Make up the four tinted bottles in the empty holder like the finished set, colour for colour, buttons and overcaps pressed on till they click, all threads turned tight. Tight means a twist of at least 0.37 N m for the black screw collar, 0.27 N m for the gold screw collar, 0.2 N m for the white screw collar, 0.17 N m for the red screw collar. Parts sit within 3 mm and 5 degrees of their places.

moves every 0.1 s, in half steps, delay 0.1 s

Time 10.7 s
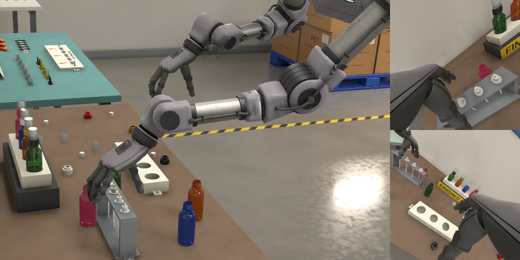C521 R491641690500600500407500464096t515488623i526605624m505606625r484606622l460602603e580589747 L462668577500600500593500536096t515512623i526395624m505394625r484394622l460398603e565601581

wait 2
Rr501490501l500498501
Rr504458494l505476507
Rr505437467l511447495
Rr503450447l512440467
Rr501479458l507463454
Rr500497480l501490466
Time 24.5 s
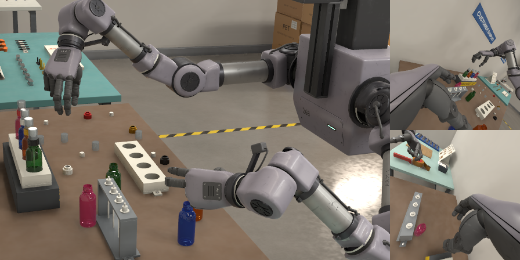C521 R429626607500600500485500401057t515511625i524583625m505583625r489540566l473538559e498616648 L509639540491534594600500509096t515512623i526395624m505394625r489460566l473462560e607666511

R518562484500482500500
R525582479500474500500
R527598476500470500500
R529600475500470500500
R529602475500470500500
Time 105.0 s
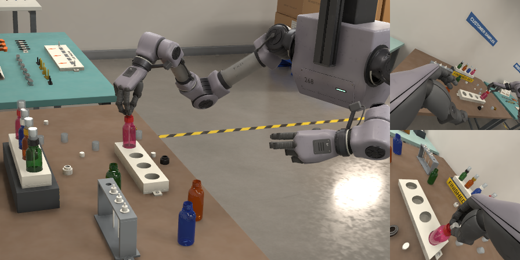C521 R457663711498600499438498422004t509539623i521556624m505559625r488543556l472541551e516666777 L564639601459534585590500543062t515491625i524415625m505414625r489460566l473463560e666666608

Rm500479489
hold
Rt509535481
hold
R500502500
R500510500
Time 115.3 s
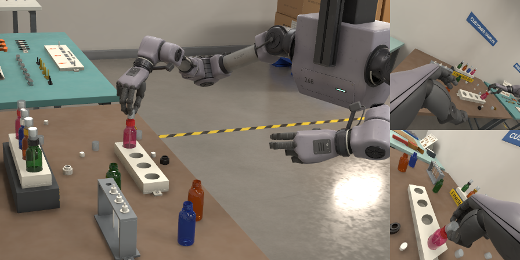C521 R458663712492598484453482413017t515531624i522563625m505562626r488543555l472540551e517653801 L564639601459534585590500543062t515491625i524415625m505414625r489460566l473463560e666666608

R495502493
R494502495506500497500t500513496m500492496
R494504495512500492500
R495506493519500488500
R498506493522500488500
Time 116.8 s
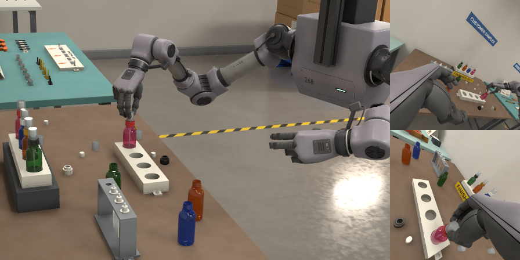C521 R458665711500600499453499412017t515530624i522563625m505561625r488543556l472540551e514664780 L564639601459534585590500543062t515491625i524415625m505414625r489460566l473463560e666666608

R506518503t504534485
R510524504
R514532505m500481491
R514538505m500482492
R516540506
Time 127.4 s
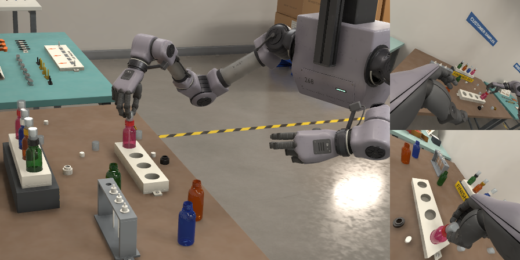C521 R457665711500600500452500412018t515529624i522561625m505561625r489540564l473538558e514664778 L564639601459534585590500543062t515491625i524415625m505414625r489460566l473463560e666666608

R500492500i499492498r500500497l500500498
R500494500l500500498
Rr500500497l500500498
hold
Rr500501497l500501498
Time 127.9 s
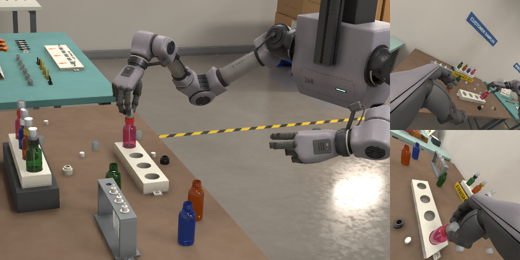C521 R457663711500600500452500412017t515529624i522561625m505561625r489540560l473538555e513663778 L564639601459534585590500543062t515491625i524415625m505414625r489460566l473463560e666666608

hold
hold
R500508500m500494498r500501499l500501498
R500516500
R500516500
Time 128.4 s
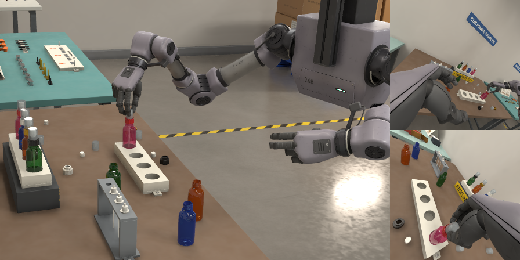C521 R457664711500600500452500412017t515529624i522561625m505561625r488542557l472539552e513663778 L564639601459534585590500543062t515491625i524415625m505414625r489460566l473463560e666666608

R500510500t501510497i500495498m500495498r500501499l500501500
Rt501503499i500498499m500498499r500500499l500500501
R500502500t500499500i500501500m500501500r500499500
Rr500499501
Ri500501500m500501500
Rt500499500i500501500m500501500
Rt500497500i500503500m500503500
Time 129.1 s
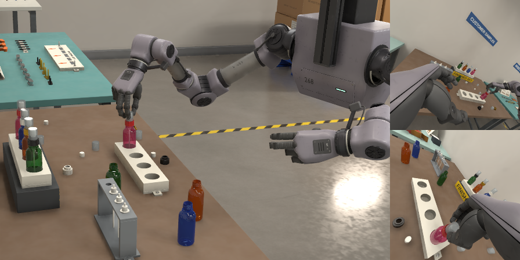C521 R457665710500600500452500412020t515527624i522563625m505563625r488542557l472539552e514664778 L564639601459534585590500543062t515491625i524415625m505414625r489460566l473463560e666666608

Rt500493500i501509500m500508500r500499503l500499502
Rt500495500i501508500m500507500r500499505l500499504
Rt500498500i500505500r500499506l500498505
Rt500501500i500501500r500499505l500499505
Rr500500504
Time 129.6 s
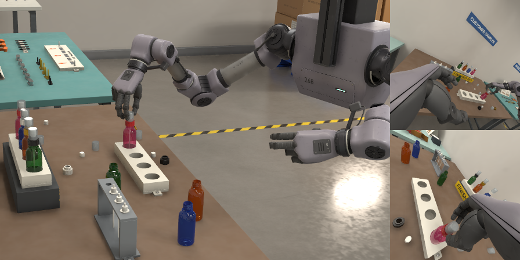C521 R457665711500600500452500412034t514522624i523571625m505571625r489540562l473538557e514664778 L564639601459534585590500543062t515491625i524415625m505414625r489460566l473463560e666666608

Rl500500502
hold
R500498500r500500501
R500488500
R500476500t500498500i500502500m500502500
R500460500t500494500i501505500m500506500
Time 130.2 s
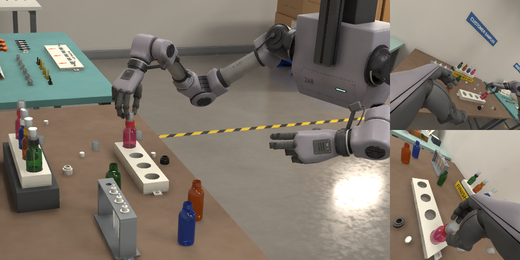C521 R457664710500600500452500412033t515523624i523571625m505571625r489540566l473537559e514664778 L564639601459534585590500543062t515491625i524415625m505414625r489460566l473463560e666666608

R500450500t500491500i501508500m500509500
R500456500t500490500i501509500m500510500
R500470500
R500486500
hold
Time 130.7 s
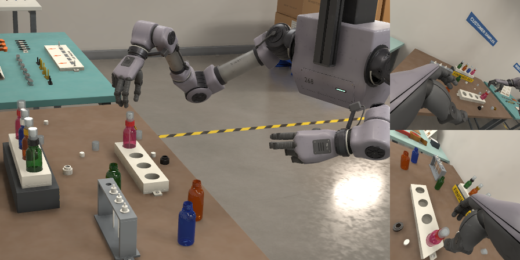C521 R457654710500600500452500412054t515512624i524581625m505582625r489540566l473537559e510660775 L564639601459534585590500543062t515491625i524415625m505414625r489460566l473463560e666666608

Ri500501500
hold
B500501501
B504506507
B510517520
B516530534
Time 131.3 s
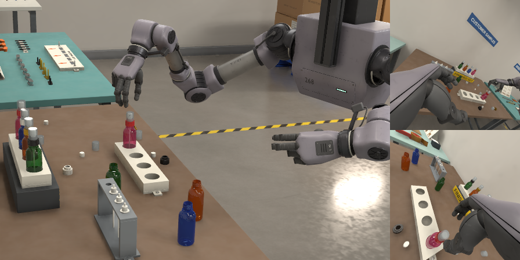C521 R457653707500600500454500411057t514511624i524583625m505583625r489540566l473537559e510659773 L566639599458534584589500545062t515491625i524415625m505414625r489460566l473463560e667666608

B521542545
B525550554
B527554558
B527553558
B525549554
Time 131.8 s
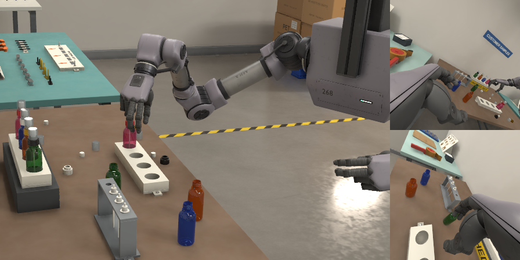C521 R472653648500600500471500404057t514511624i524583625m505583625r489540566l473537559e510660728 L599639563443534575579500561062t515491625i524415625m505414625r489460566l473463560e694666593

B522542548
B517533537
B511520523
B504508509
hold
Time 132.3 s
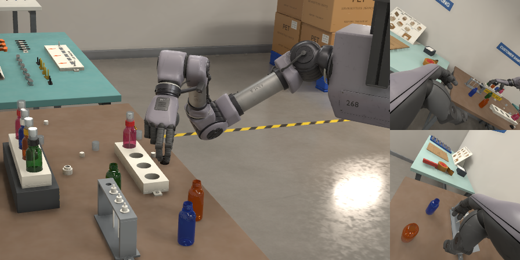C521 R490654607500600500485500401057t514511624i524583625m505583625r489540566l473537559e517660687 L628638541433534566570500571062t515491625i524415625m505414625r489460566l473463560e720666583

hold
hold
hold
hold
hold
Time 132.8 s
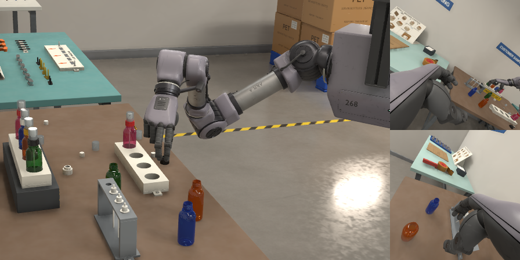C521 R489653609500600500485500401057t514511624i524583625m505583625r489540566l473537559e517659687 L627639542433534566570500571062t515491625i524415625m505414625r489460566l473463560e720666583

R504508487500502500500
R510518468499506499500
R519530444497510500500
R527540427499514501500
R538546418500514500500
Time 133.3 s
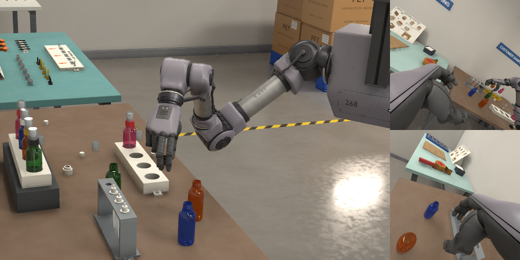C521 R492658600500600499479499402057t514511624i524583625m505583625r489540566l473537559e523665677 L626639542433534566570500571062t515491625i524415625m505414625r489460566l473463560e720666583

R545544416500514500500
R545540425501512501500
R540530439503508503500
R530520459501506501500
R518512478501504501500
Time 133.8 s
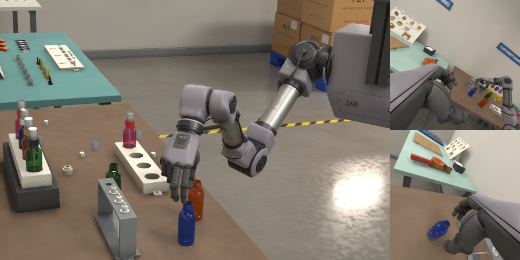C521 R503668580500600500469500405057t514511624i524583625m505583625r489540566l473537559e546673651 L627639542433534566570500571062t515491625i524415625m505414625r489460566l473463560e720666583

R505506491
R501500496500500500500
hold
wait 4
R499500501
hold
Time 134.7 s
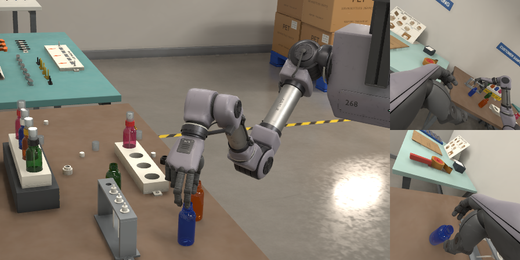C521 R505669579500600500468500405057t514511624i524583625m505583625r489540566l473537559e550673648 L627639542433534566570500571062t515491625i524415625m505414625r489460566l473463560e720666583

hold
hold
R500508500
R499518501
R499530501
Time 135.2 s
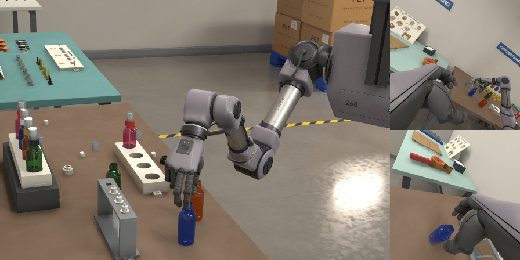C521 R504670579500600500468500405057t514511624i524583625m505583625r489540566l473537559e550674648 L627639542433534566570500571062t515491625i524415625m505414625r489460566l473463560e721666583

R500540500
R500542500
R500540500t501502500i500498500m500498500
R500528500t501506500i500495500m500495500
R500516500m500495500
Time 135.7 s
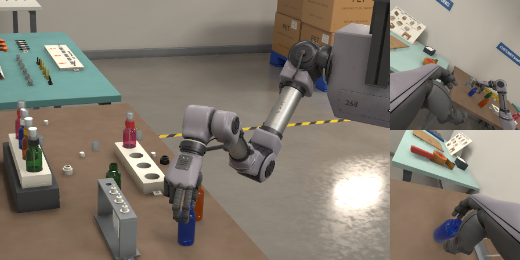C521 R504681579500600500468500405055t515512624i524582625m505582625r489540566l473537559e552678652 L627639542433534566570500571062t515491625i524415625m505414625r489460566l473463560e720666583

R500506500t500505500i500495500m500495500
R500502500t500504500i500495500m500495500
Rt500504500i500495500m500495500
Ri500495500m500495500
Rt500503500i500495500m500495500
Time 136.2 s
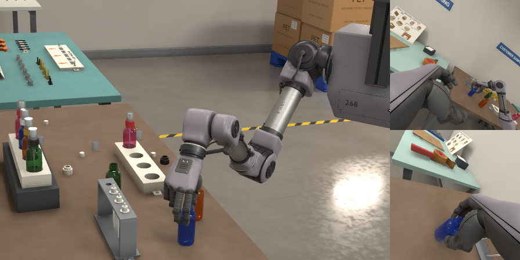C521 R504682579500600500468500405039t515519624i523574625m505574625r489540566l473537559e553679653 L627639542433534566570500571062t515491625i524415625m505414625r489460566l473463560e720666583

Rt500503500i499495500m500495500
Rt500499500i500500499m500495500
R500498500t500503499i500498499m500499499
R500490500t500509499i500496499m500498499r500500498l500500499
R500478500t501514498i499494499m500496498r500500497l500500497
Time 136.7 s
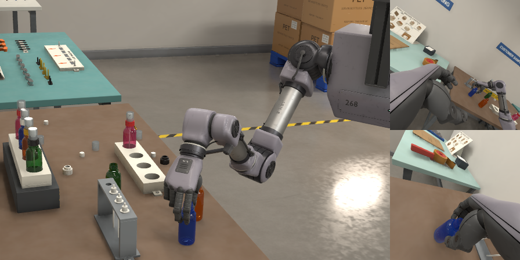C521 R504682579500600500468500405036t515519624i523571625m505570625r489540566l473537559e553679653 L627639542433534566570500571062t515491625i524415625m505414625r489460566l473463560e720666583

R500454500
R500432500t501512498i499492499m500494498r500500497l500500497
R499412499t501512498r500500497l500500498
R499402499t501513498l500500498
R500400500m500494498r500500497l500500498
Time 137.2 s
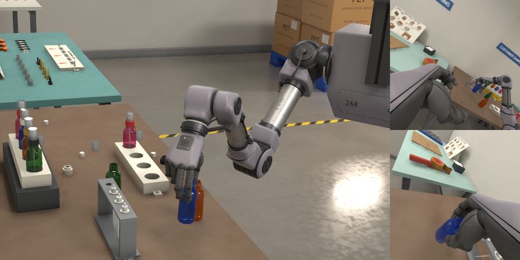C521 R504665579500600500468500405034t515521624i523570625m505569625r489540561l473537555e549673648 L627639542433534566570500571062t515491625i524415625m505414625r489460566l473463560e721666583

R500408500t502514497l500501498
R500436500i499492498r500501497l500501498
R500466500l500501498
R501488501
Rr500501498l500501499
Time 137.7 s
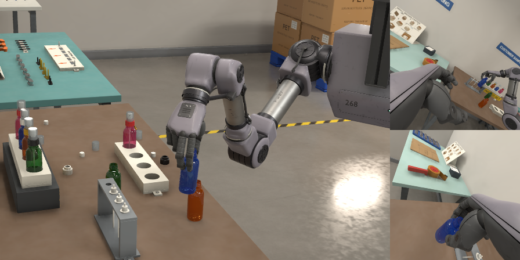C521 R504647579500600500468500405034t515521624i523570625m505569625r488541557l473539552e544661639 L627639542433534566570500571062t515491625i524415625m505414625r489460566l473463560e721666583

hold
hold
B500496496
B499485484
R496498502 B497471468
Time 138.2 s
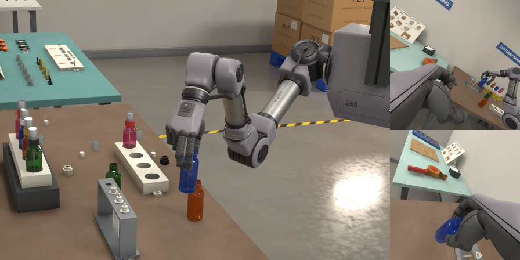C521 R503647580500600500467500406034t515521624i523570625m505569625r488542556l472539551e544661640 L625639542434534567571500570062t515491625i524415625m505414625r489460566l473463560e720666583

B496458454
B495448444
B494442437
B494443437
B495449443
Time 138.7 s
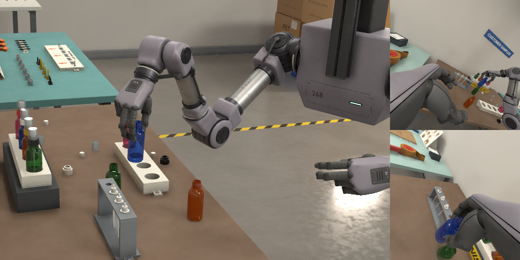C521 R465647626500600500449500414034t515521624i523570625m505569625r488542556l472539551e520661672 L577639565448534579584500555062t515491625i524415625m505414625r489460566l473463560e683666585

B495456450
B497468464
B498483481
hold
hold
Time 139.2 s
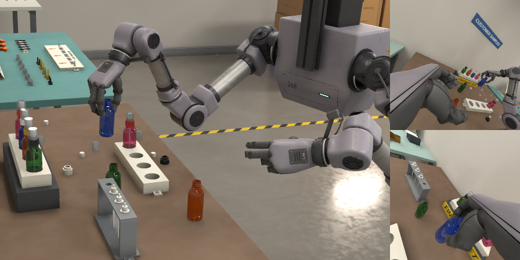C521 R445647662500600500438500422034t515521624i523570625m505569625r488542556l472539551e504661704 L548639586460534585590500543062t515491625i524415625m505414625r489460566l473463560e651666592

hold
hold
hold
hold
hold
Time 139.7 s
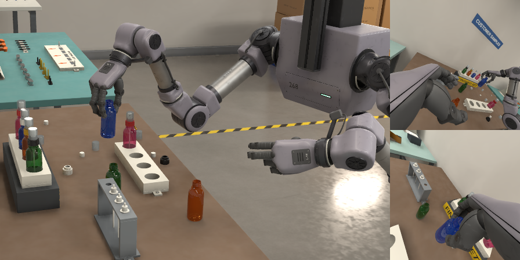C521 R446647661500600500438500422034t515521624i523570625m505569625r488542556l472539551e504661703 L549639585459534585590500543062t515491625i524415625m505414625r489460566l473463560e651666592

hold
hold
R503504506500494500500
R506508511497488500500
R508514521496478499500
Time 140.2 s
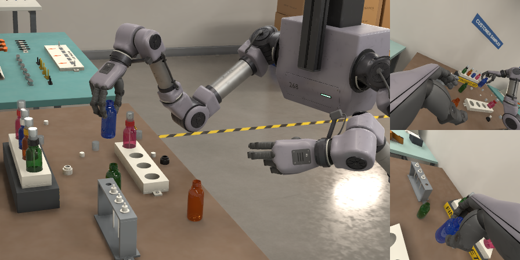C521 R447648661500600500440500420034t515521624i523570625m505569625r488542556l472539551e504661704 L549639584459534585590500543062t515491625i524415625m505414625r489460566l473463560e651666592

R511520529494470497500
R514524535491466497500
R517524535493464496500
R517524535493462496500
R515524533493462496500
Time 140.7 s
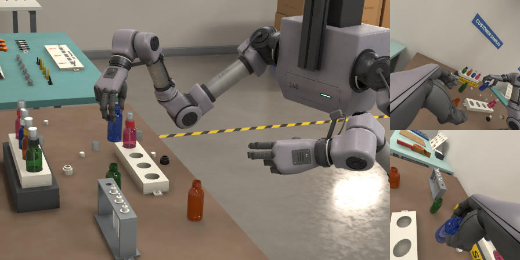C521 R450653669503600495466496406034t515521624i523570625m505569625r488542556l472539551e499666724 L549639585459534585590500543062t515491625i524415625m505414625r489460566l473463560e651666592

R514526535494462495500
R514526535493462493500
R514524535493464493500
R514524535494464495500
R513524533494464495500
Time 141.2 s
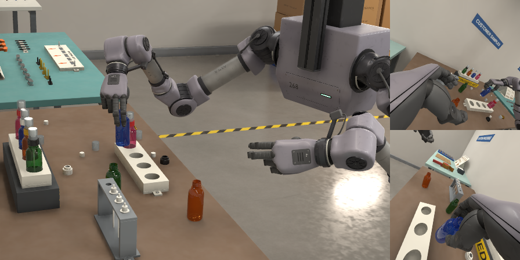C521 R455660679509599491500491400034t515521624i523570625m505569625r488542556l472539551e496664747 L549639585459534585590500543062t515491625i524415625m505414625r489460566l473463560e651666592

R514524535495462493500
R514524532495462493500
R514524532495464493500
R514524532497464492500
R512522531498466493500t502514497i499491498m500495499r500501500l500501499
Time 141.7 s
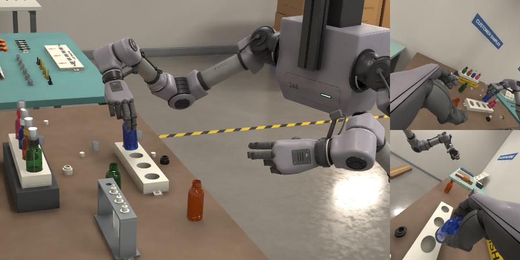C521 R459667688518598492534486407034t515521624i523570625m505569625r488542556l472539551e495661757 L549639585459534585590500543062t515491625i524415625m505414625r489460566l473463560e651666592

R509518525498472496500
R508514518500478497500
R505508510500488497500
R502502504501496499500
hold
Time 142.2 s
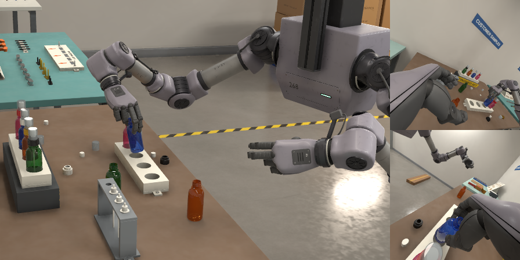C521 R461671693523597495552483416034t515521624i523570625m505569625r488543556l472540550e495660756 L549639585459534585590500543062t515491625i524415625m505414625r489460566l473463560e651666592

hold
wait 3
R501500496
hold
hold
hold
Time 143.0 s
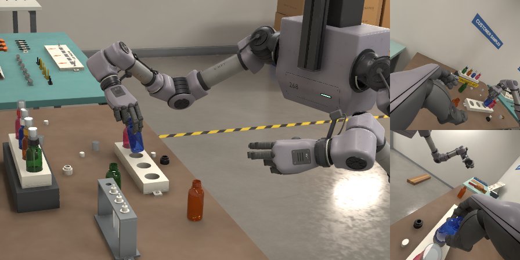C521 R461670693523597495552484416034t515521624i523570625m505569625r488543556l472540550e495660756 L549639585459534585590500543062t515491625i524415625m505414625r489460566l473463560e651666592

R500510500497500500500
R500518500496500502500
R501520501
R499516501
R494510503
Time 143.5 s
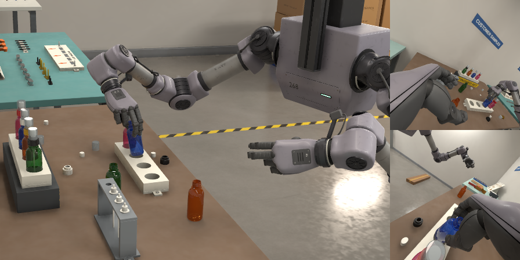C521 R462673693523597494552482416034t515521624i523570625m505569625r488543556l472540550e496662757 L549639585459534585590500543062t515491625i524415625m505414625r489460566l473463560e651666592

R492504503501500501500
R500502500505502510500
R514502494508502518500
R521506492509502522500
R519510491509500522500
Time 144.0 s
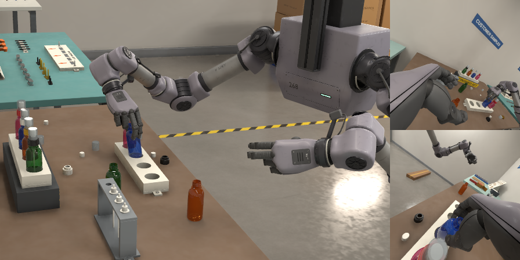C521 R462675693515599497552489415034t515521624i523570625m505569625r488543556l472540550e497663757 L549639585459534585590500543062t515491625i524415625m505414625r489460566l473463560e651666592

R514516494508500515500
R508520497505500507500
R504518498
R500514500
R500508500
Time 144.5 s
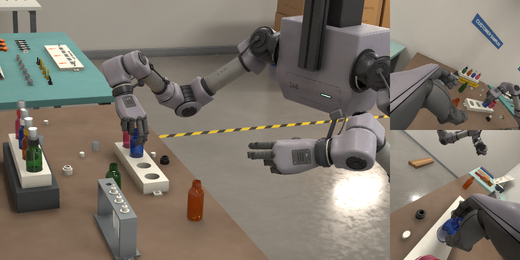C521 R464679691504600502552500415034t515521624i523570625m505569625r488543556l472540550e501668757 L549639585459534585590500543062t515491625i524415625m505414625r489460566l473463560e651666592

hold
R500502500
hold
Rt501510498i499493498m500496499
Rt500504500i500498500m500499500
Rt500499500i500501500m500501500
hold
Ri500501500m500501500
Rt500499500i500501500m500501500
Rt500497500i500503500m500503500
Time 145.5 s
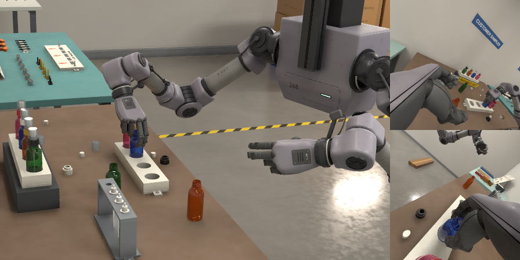C521 R464680691504600502552500415037t515519624i523572625m505571625r488543556l472540550e501668757 L549639585459534585590500543062t515491625i524415625m505414625r489460566l473463560e651666592

Rt500493500i501507500m500508500r500499503l500499503
Rt500491500i501510500m500511500r500498506l501498505
Rt500494500r500497507l501497506
Rt500498500r500498506l500499505
Rr500499504l500500504
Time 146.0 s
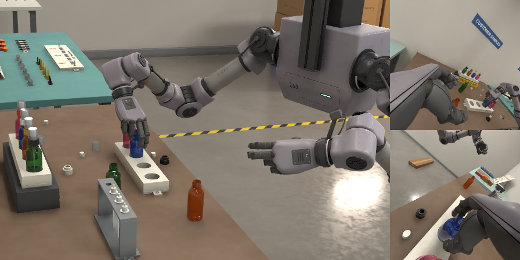C521 R464680691504600502552500415057t515510624i524582625m505582626r489540562l473537556e501668757 L549639585459534585590500543062t515491625i524415625m505414625r489460566l473463560e651666592

Rr500500503
hold
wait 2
R500498500
R500488500
R500476500
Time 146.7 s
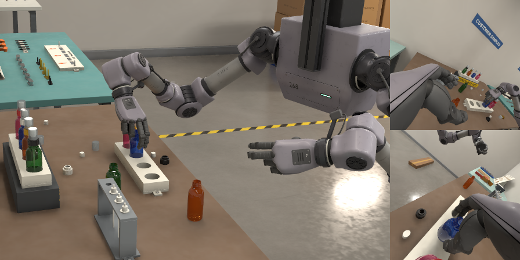C521 R464680691504600502552500415057t515511624i524583625m505583626r489540566l473538559e501668757 L549639585459534585590500543062t515491625i524415625m505414625r489460566l473463560e651666592

R499458499
R497444494500502500500t500502500i500498500m500498500
R491442478499510499500t500506500i500495500m500494500
R483450460497518497500t500509500i499492500m500491500
R474462437496526496500t500511500i499490500m500490500
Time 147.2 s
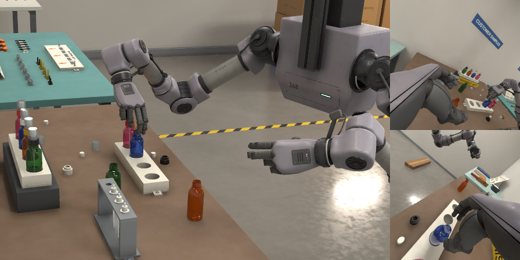C521 R463667688504600501548499412050t515514624i523579625m505579626r489540566l473538559e497664754 L549639585459534585590500543062t515491625i524415625m505414625r489460566l473463560e651666592

R469474422496532496500t500505500i500495500m500495500
R468484411496536496500t500503500i500495500m500496500
R469490404497538494500t500503500
R472494401498538496500t500503499m500497499
R475498398498536496500t499500500m500499500
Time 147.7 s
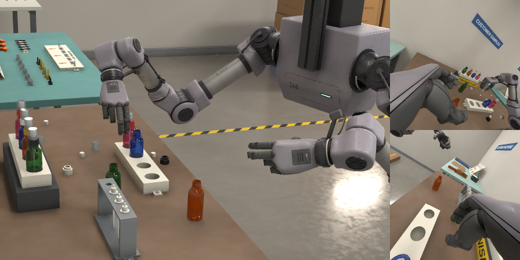C521 R455662665509599496518494402032t515523624i523570626m505570626r489540566l473538559e497663729 L549639585459534585590500543062t515491625i524415625m505414625r489460566l473463560e651666592

R480500395500536497500t500501500i500499500m500499500
R484500390503536497500t500505499i500496499m500497499r500500499
R492500389504534498500t500501500i500500499m500501500r500500501
R496502390504532501500i500501500m500501500r500500501
R503502391503530503500
